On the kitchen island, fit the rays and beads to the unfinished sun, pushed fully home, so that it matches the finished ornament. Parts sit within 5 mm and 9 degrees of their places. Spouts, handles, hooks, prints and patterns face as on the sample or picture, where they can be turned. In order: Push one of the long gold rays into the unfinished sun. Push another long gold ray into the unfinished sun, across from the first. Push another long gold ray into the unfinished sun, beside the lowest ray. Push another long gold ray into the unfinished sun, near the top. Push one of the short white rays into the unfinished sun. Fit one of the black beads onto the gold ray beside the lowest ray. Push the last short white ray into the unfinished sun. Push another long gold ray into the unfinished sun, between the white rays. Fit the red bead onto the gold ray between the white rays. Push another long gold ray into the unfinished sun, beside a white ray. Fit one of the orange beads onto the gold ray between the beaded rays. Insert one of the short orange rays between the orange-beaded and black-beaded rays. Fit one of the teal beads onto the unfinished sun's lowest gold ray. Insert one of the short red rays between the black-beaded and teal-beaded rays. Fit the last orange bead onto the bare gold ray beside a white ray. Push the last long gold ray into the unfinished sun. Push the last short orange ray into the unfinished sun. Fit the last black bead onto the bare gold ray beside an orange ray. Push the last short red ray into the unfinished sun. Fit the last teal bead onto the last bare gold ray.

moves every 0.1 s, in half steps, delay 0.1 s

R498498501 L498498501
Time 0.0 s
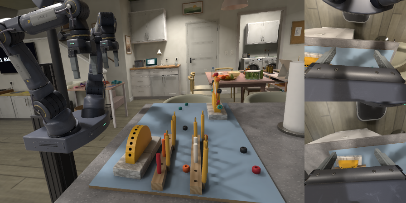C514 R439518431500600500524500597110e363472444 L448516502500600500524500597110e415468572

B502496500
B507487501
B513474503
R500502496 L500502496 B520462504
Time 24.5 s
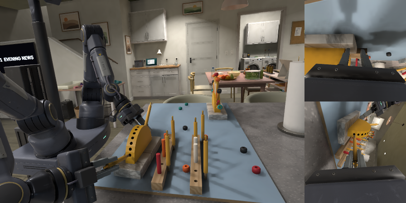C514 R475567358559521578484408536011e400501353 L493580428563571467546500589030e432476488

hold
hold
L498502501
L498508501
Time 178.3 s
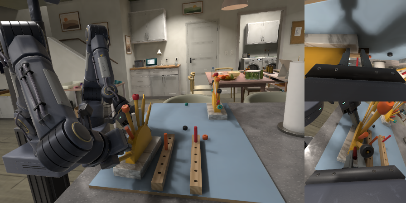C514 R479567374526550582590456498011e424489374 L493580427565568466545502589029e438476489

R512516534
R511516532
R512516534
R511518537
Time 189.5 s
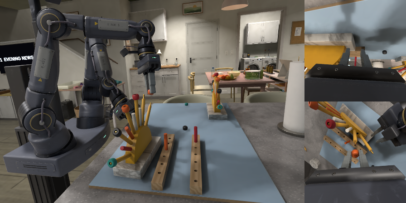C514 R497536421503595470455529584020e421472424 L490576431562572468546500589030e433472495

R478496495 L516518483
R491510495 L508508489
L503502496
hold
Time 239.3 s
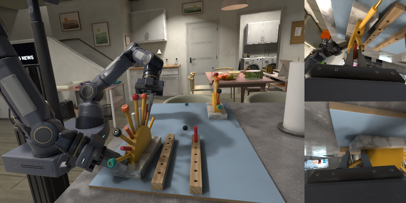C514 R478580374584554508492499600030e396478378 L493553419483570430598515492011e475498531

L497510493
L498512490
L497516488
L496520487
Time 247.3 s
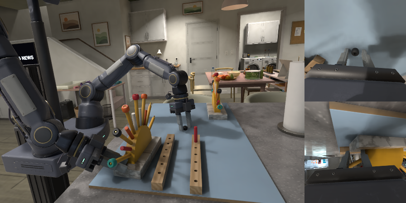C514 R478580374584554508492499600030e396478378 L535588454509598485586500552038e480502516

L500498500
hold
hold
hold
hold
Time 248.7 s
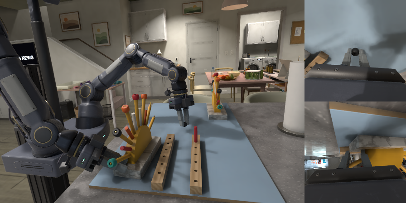C514 R478580374584554508492499600030e396478378 L533582453508598482585502552020e478500518

L467426491468492513500
L464424489468492515500
L459424484466492516500
L454426482465492515500
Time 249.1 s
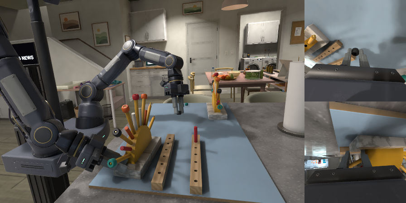C514 R478580374584554508492499600030e396478378 L528569452502593465582519554020e473495528

L450432479465492515500
L444442476465492515500e475490550
L438450472467492514500e474492548
L434456469467492514500
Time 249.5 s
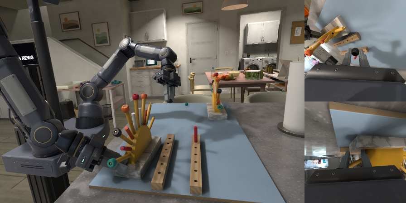C514 R478580374584554508492499600030e396478378 L516552448494579439574544550020e467491539

L434466467468492515500
L442482466475494512500
L457496465483498506500
L473508466491500504500
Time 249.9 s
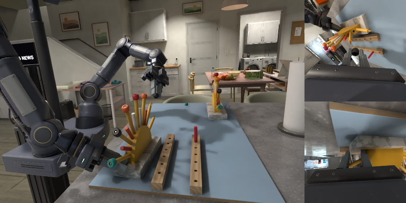C514 R478580374584554508492499600030e396478378 L502545441492563423566561543020e462490547

L488516475
L496512487
hold
hold
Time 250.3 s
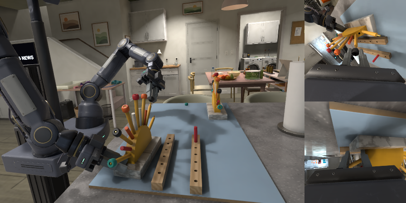C514 R478580374584554508492499600030e396478378 L498547436490560420565565540020e464491546

hold
L502502499
L501504497
L500506496
L499508494
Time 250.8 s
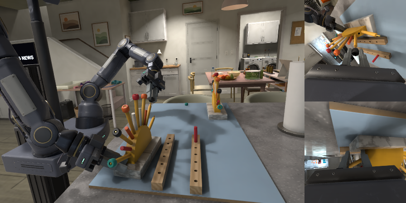C514 R478580374584554508492499600030e396478378 L499547436490560420565564540020e464491546

L498508492
L496506491
L496506491
L495508489
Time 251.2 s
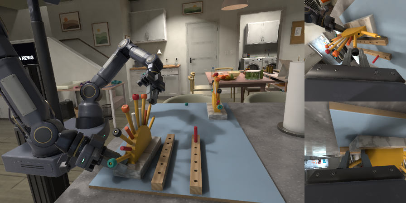C514 R478580374584554508492499600030e396478378 L498549435490560420565564540020e465492545

L496510487
L496510487
L497508488
hold
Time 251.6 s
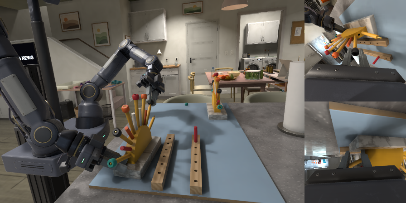C514 R478580374584554507492499600030e396478378 L498550433490560420565564540020e466492544

hold
L497502495
hold
L497504493
L497506488
L496508487
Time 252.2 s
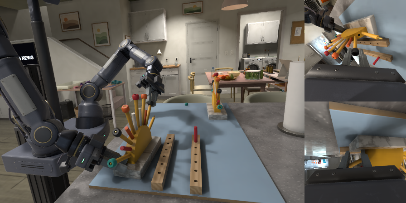C514 R478580374584554507492499600030e396478378 L498550433491560420565564541020e466492544

L495510485
L495512485
L493514481500500500500
R497526499 L492516479
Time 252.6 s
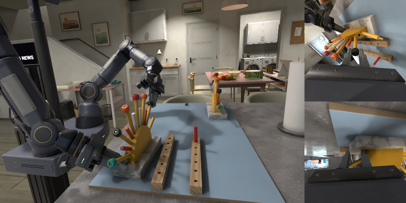C514 R478580374584554507492499600030e396478378 L498551432491559420565564540020e467492543

L491520476
L490522474
L500502496
L498502496
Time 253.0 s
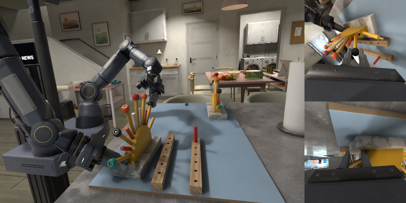C514 R478580374584554507492499600030e396478378 L498551432492559420565565540020e467492543

hold
L496502495500500500500
hold
hold
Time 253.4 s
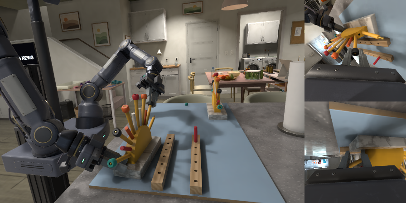C514 R478580374584554507492499600030e396478378 L498551432491559420565564541020e466492543

L493504494
L493506494
hold
L495506494
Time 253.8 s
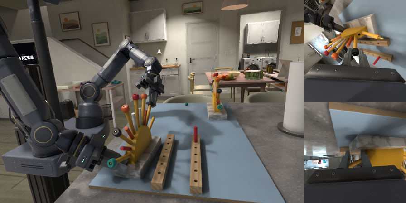C514 R478580374584554507492499600030e396478378 L498551432492559420565564541020e466492544

hold
hold
L496504495501502502510
L496502497501502502505
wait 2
L497500499
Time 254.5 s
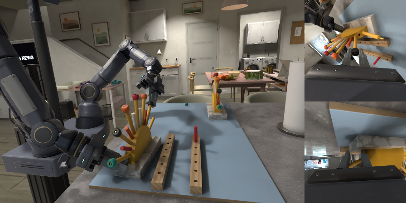C514 R478580374584554507492499600030e396478378 L497551432491559420565564541027e466492544

L502496504
L502490510
L506482517
L507478523
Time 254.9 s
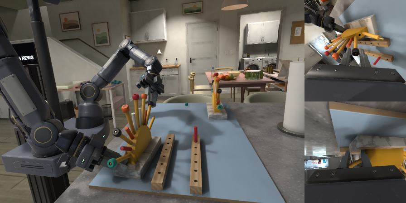C514 R478580374584554508492499600030e396478378 L497550432491559420565565540025e466492544

L507478523
L514486507504502498500
L526500485508502494500
L536514468515504490500
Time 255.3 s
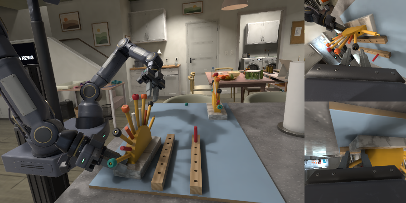C514 R478580374584554507492499600030e396478378 L500546436491560421565564541025e463491546

L540526459522504485500
L545532454527504483500
L549534454528504480500
L555534456530506479500
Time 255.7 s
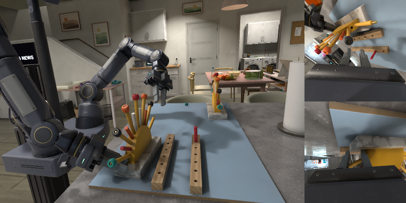C514 R478580374584554507492499600030e396478378 L507550430494570429571553546025e469491532

L556534460530506479500
L559532461530504479500
L560528463530504479500
L562524464531506481500
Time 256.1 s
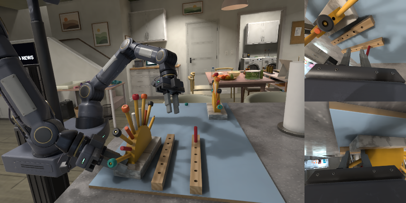C514 R478580374584554508492499600030e396478378 L520558419504585448581528552025e473494513

L564520467529506482500
L560518472525504482500
L548514479518502487500
L530516488510502493500
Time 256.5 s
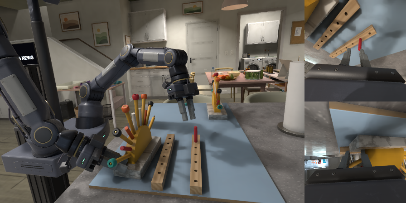C514 R478580374584554508492499600030e396478378 L533562412515593467585505552025e475503492

L513518496
L504512500
hold
hold
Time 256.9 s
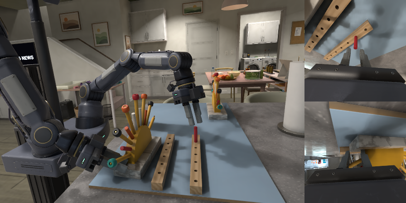C514 R478580374584554508492499600030e396478378 L538565410517594471586500552025e476508486

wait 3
L499500503
hold
L499500503
hold
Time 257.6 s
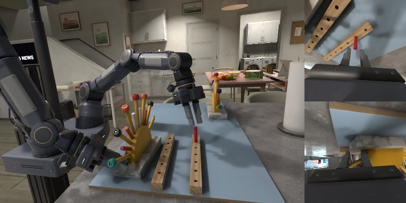C514 R478580374584554508492499600030e396478378 L538566410517594471586500552025e476508487

hold
L498516501
L498534501
L500536500
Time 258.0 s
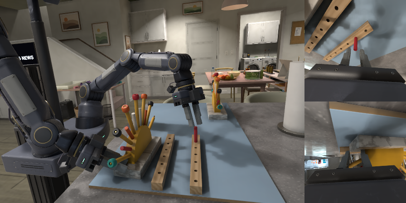C514 R478580374584554508492499600030e396478378 L537568410517594471586500552025e476508487

L500522500
L500508500501500497500
L498502501
L498498501500500500500
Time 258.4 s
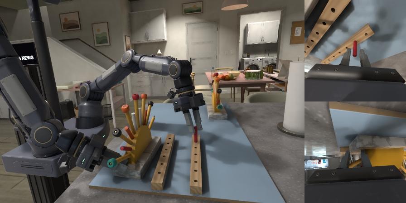C514 R478580374584554508492499600030e396478378 L538573411518594471586500552025e477509487

L500498500
L500500500
hold
hold
L498498501500500500475
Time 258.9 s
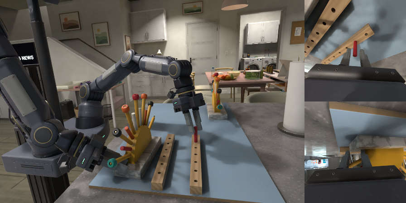C514 R478580374584554508492499600030e396478378 L538573411518594471586500552025e477509487

hold
hold
L500500500
hold
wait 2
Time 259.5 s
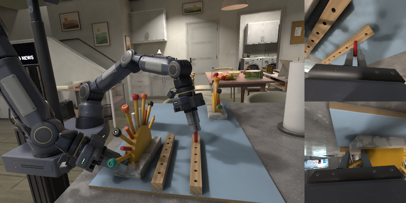C514 R478580374584554508492499600030e396478378 L538572410518594471586500552011e477509487

hold
L500490500
L500474500
L495460504497500499500
L491456513496502500500
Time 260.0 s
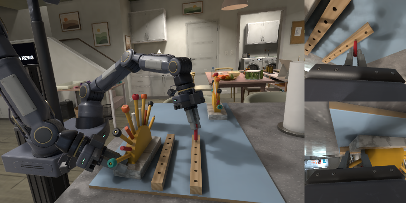C514 R478580374584554508492499600030e396478378 L538570410518594471586500552011e477509487

L486460522489506501500
L482468528479512501500
L477474531471514500500
L473480531469516499500
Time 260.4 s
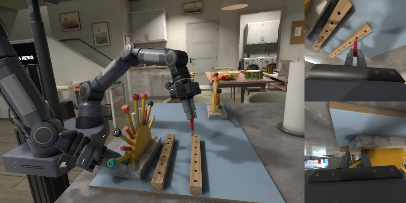C514 R478580374584554508491499600030e396478378 L535562414516591462588504548010e476502497

L466482532467518500500
L464488532465518501500e508500605
L463494529465516501500e510514599
L458498529465516501500
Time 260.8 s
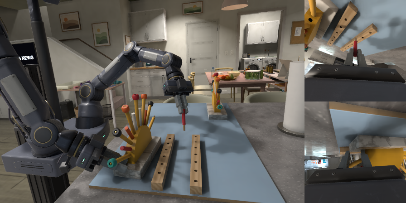C514 R478580374584554508492499600030e396478378 L528558421510579440593514534010e477498518

L455500526467518500500
L456500523467518500500
L455504522467518500500
L453504522467518500500
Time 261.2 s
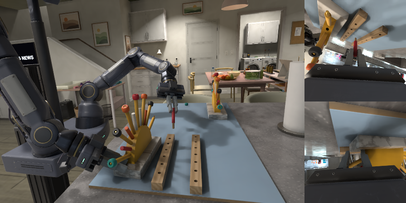C514 R478580374584554508492499600030e396478378 L518558428500559419596522516010e479504538

L452502521468518502500
L452502521466518503500
L451502519467516500500
L450504517467516500500
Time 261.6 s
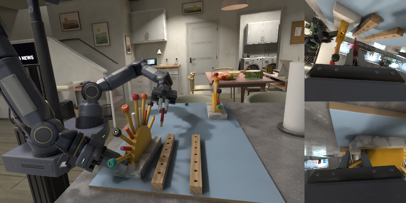C514 R478580374584554508492499600030e396478378 L508559432489538408597524498010e481521554

L452504512471514500500
L458506505478512500500
L466510494487508500500
L479514483
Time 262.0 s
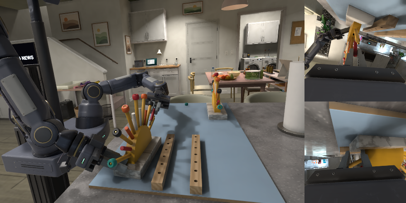C514 R478580374584554507492499600030e396478378 L499560435480519404596522484010e482539563

L490510483
L497506488
hold
hold
